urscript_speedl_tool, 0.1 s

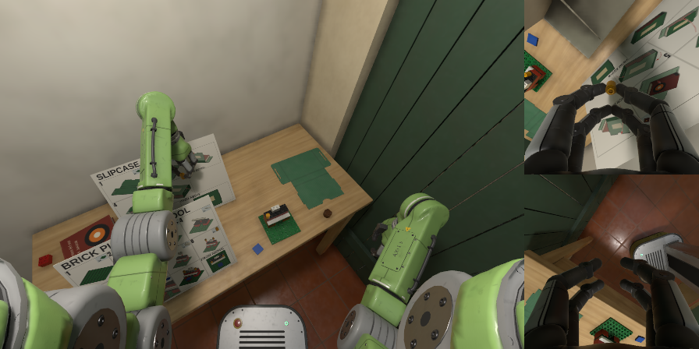R 388 746 234, 2 100 0, -34 1 -94, 25, tips 19 -21 146, 18 20 147, -18 20 146, -18 -20 146. L -259 615 447, 0 100 -1, -95 0 32, 10, tips 19 12 146, 18 -14 146, -18 -5 145, -18 6 145. Base. Head 0 55. Camera 867, 0 82 57, 100 0 0

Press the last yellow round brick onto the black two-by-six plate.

speedl(in_tool([0.000, 0.000, 0.000, 0.00, 0.00, 0.00]), a=5) # right
rq_move(204) # right
set_thumb([0.000, 0.000, 0.000]) # right
set_index([0.000, 0.000, 0.000]) # right
set_middle([0.000, 0.000, 0.000]) # right
set_ring([0.000, 0.000, 0.000]) # right
speedl(in_tool([-0.119, -0.183, 0.051, 0.00, -0.07, 0.44]), a=5) # left
rq_move(255) # left
set_thumb([0.000, 0.000, 0.000]) # left
set_index([0.000, 0.000, 0.000]) # left
set_middle([0.000, 0.000, 0.000]) # left
set_ring([0.000, 0.000, 0.000]) # left
set_base([0.000, 0.000, 0.00])
set_head([0.00, 0.00])
